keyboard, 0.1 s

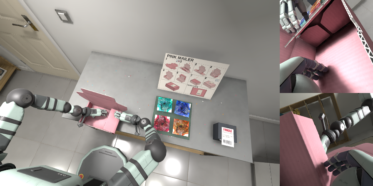R -133 942 225, -44 80 40, -85 -52 10, 65, tips 13 0 104, 18 78 105, 3 78 105, -10 78 102. L -295 1006 240, 2 100 2, -98 2 -19, 78, tips 13 6 104, 17 -84 105, 3 -85 105, -11 -85 102. Base. Camera 1819, 0 92 39, 100 0 0

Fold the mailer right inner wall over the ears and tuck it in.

R> a4 w1 e1 l1 x8 thumb 0 4 0 index 0 -3 0 middle 0 -2 0 L> x2
